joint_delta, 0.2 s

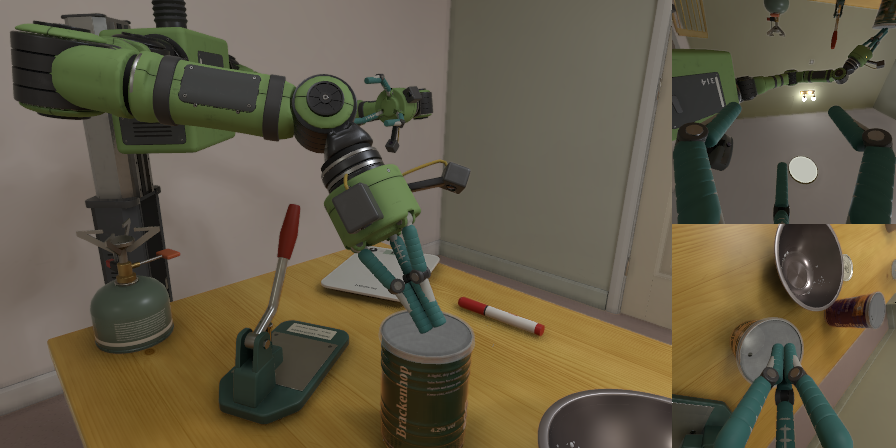R joints 77 83 -87 87 -122 56 -32, 508 -597 146, 46 -39 -80, 60 -53 60, 2. L joints 64 27 -58 66 -28 94 127, 441 28 303, -57 -82 1, 71 -50 -49, 102. Torso joints 679. Camera 453 -995 362, -8 95 -30, 100 7 -2

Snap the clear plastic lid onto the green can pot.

R487474488454524485478498 L510481495470497508500500 T498
